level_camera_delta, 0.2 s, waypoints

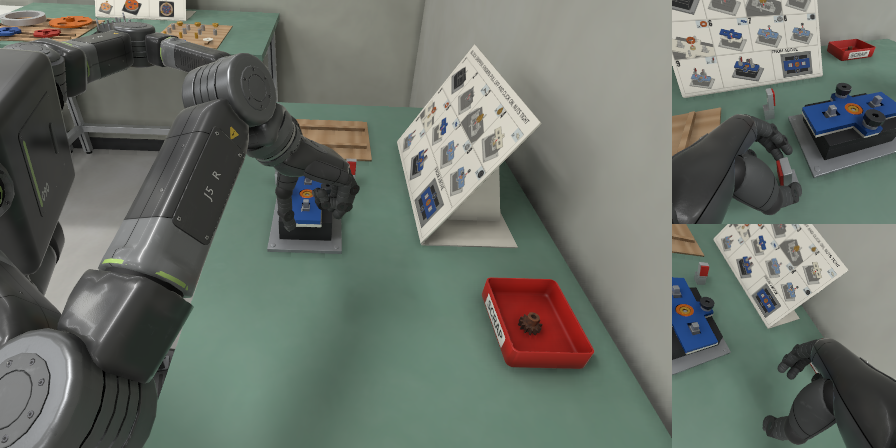R -16 370 490, 0 100 0, 86 0 50, 56, tips 15 12 125, 24 82 125, 6 82 125, -10 40 66, -21 39 59. L -104 498 860, 1 82 -58, -100 0 -2, 35, tips 15 -22 125, 24 -72 125, 6 -72 126, -10 -40 66, -22 -39 59. Base. Camera 557, 3 62 79, 100 -4 0

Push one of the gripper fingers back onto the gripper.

R500500500500500500501t500500500i500500500m500500500r500500500l500500500 L500520500501505500501t500500500i500500501m500500500r500500500l501499499 B500500500
